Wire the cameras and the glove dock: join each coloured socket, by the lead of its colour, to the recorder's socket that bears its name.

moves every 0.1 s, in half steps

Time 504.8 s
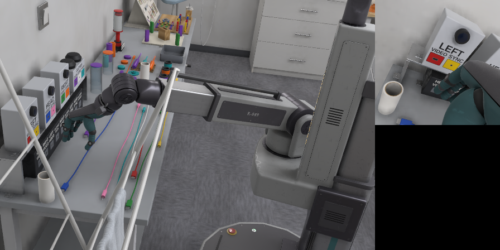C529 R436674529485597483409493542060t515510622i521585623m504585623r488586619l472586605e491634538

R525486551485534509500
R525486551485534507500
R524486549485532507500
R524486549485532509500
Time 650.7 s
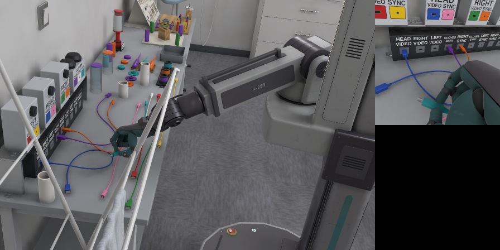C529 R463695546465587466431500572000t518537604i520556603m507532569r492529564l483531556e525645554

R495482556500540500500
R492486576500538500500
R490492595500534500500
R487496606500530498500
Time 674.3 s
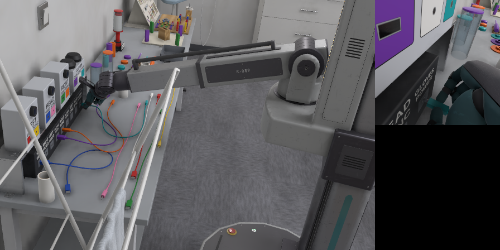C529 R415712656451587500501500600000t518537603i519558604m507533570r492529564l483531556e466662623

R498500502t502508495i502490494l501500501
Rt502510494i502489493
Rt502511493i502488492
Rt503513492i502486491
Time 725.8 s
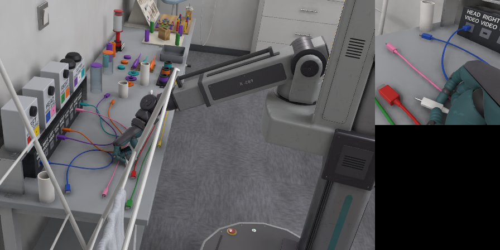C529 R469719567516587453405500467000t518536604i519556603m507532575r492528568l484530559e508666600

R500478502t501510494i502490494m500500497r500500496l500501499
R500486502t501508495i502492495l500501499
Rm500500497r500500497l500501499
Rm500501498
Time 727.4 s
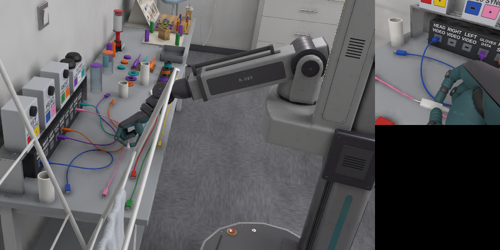C529 R469703570500587450400500501000t518536605i522557604m507532570r492528564l483531556e520652596

R478492514500538500500t502508495i499491495r500501498
R472494513502536500500t502509494i500491494
R472496513502536500500t502511493i503489493
R473494511500538500500t502512492i503488492
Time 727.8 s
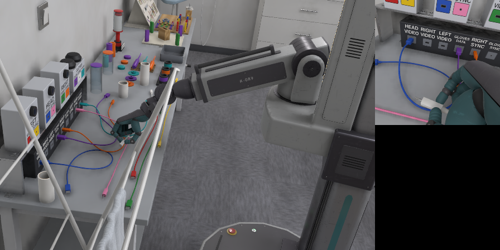C529 R464702573487587453404501528000t518536605i519557604m507532570r492529564l483531556e521650591

R475492510500538500500t502514491i503486491
R479490508500538500500t502515490i504485490
R483488507500538500500t502517488i504484488
R487486506500538500500
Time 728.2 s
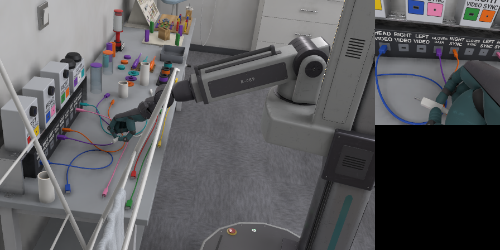C529 R459700574475587458415501553000t519536605i519556604m507532570r492529563l483531556e520649584

R491484508500538500500
R494484513502538500500
R497484519502538500500
R500484526500540500500
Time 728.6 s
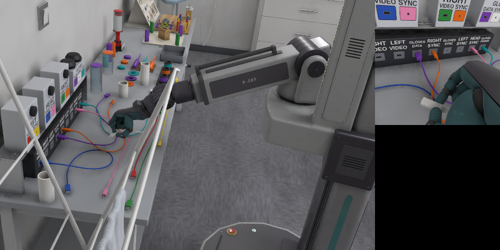C529 R457696577465588467433501574000t519536604i519556604m507532570r492529563l483531556e520646578

R504486534500540500500
R506486546500538502500
R505490552500538500500
R487498555500538500500
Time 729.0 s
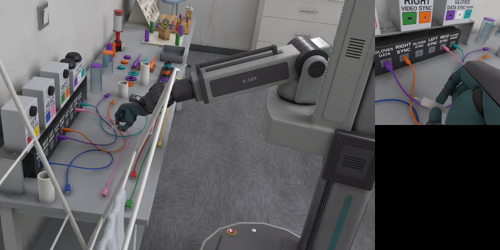C529 R458693586456587478456500590000t519537604i519556604m507532570r492529563l483531556e519644576

R465508557502538500500
R450514555502538498500
R442514554500538498500
R440514555500538500500
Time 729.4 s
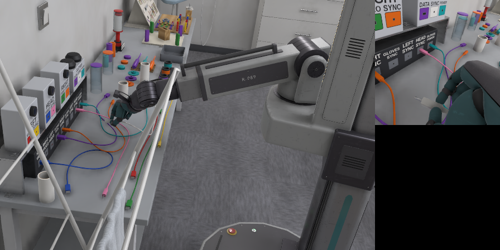C529 R449695597453588491482501598000t519537604i519556604m507532570r492529563l483531556e505646578

R440516555502538500500
R438518555502538500500
R436520551500536500500
R438526541500528500500t501512492i503488491
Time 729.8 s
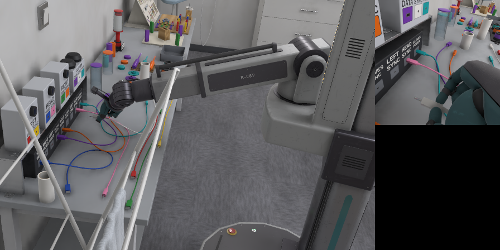C529 R436699609452588505510500600000t519537604i519556604m507532570r492529563l483531556e484650580

R440532530502518500500t500511493i502489492m500500499
R444536519502510500500t500507496i502492495
R449538513
R455536508
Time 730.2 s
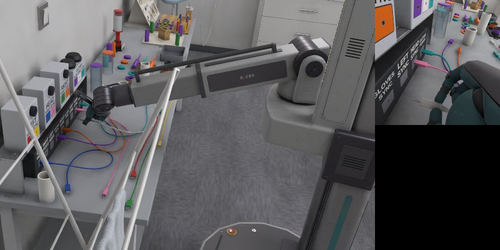C529 R424707614453588510519499598000t518536605i521556604m507532569r492529563l483531556e469657582

R462530504t501508495
R478518502
R492506501
R500500502
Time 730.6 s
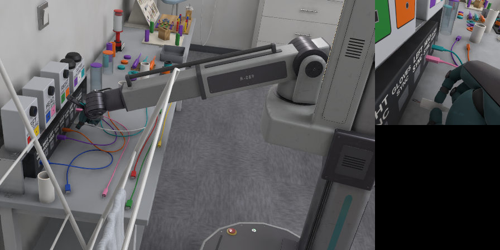C529 R418711614453588510519499598000t518536605i521556604m507532569r492529563l483531556e464661583

hold
R498500502
R490500502
R484500503500498500500
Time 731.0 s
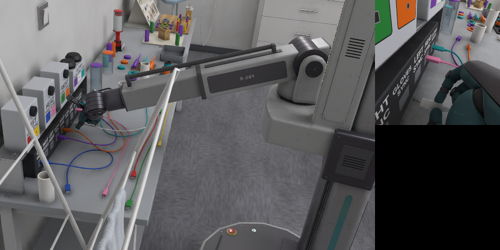C529 R418711614453588510519499598000t517536605i521556604m507532569r492529563l483531556e463661583

R486500502
R488500504498498500500
R490500504
R490500504
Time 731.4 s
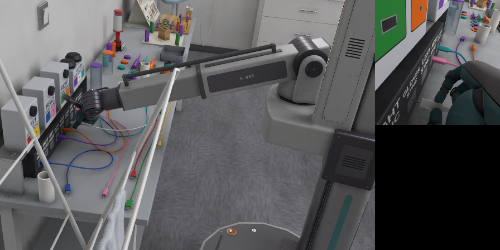C529 R415711615453588509518500598000t517536605i521556604m507532569r492529563l483531556e461661583

hold
hold
Rt502510493i500490493
Rt502508495i500491495
hold
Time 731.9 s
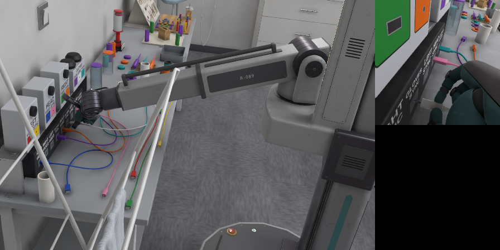C529 R414711615453588508518500598000t517536605i522556604m507532569r492529563l483531556e460662583

R496500501500502500500
R492500501t502510494i499490493
R488500500t503511493i500488492m500500501
R486500500t503513491i500487490
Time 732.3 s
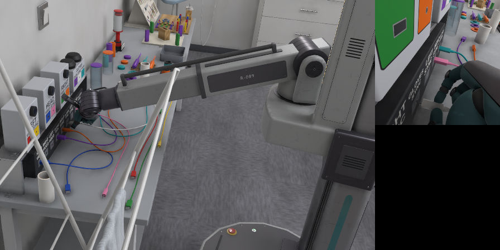C529 R413711614453588509519500598000t517536605i520556604m507532570r492529563l483531556e459662583

Rt504515490i501486489
R492502503t504516489i503485489
Rt504517488i504484488
hold
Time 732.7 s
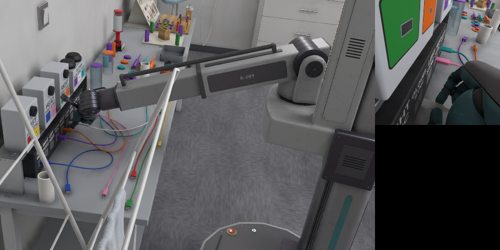C529 R413711614453588509518500598000t517536605i519556604m507532570r492529563l483531556e459662583

hold
R497500505t503513492i503488492
R499500504t501505498i501496498r500500499
Rt500499500i500501500r500500501
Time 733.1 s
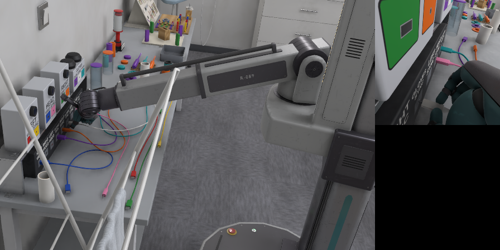C529 R413711614453588509518500598000t517536605i519557604m507532570r493529563l483531556e459662583

R499500504r499500500
Rt501499500r500500499
R500500502t501499500i500501500r500500499
R508502501500494502500t501496501i500503501m500500501r500500501
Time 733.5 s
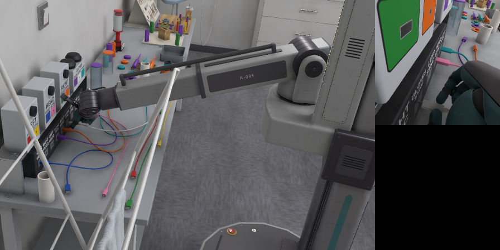C529 R413711615453588509518500598000t517535605i519559604m507532570r493529564l483531556e459661583

R514504498500488502500t500492500i499508501m500500503r500500503l500500502
R518504499500484502500t500494500m500501508r499501507l500500508
R518504499500484502500t500498498i499504500m500502509r499500505l500500510
R512502500498490502500t500501499m500503509r499502509l499500505
